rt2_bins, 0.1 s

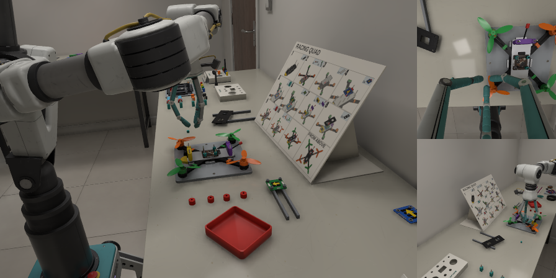R 491 10 80, 1 1 -100, -52 -85 -1, 17, tips 0 -15 199, 13 7 200, -13 8 200. Base. Camera 468 -859 428, 7 90 -42, 99 -11 -8

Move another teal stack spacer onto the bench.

0 131 111 129 128 128 112 231 128 128 128 128 128 128 128 128 128 128 128 128
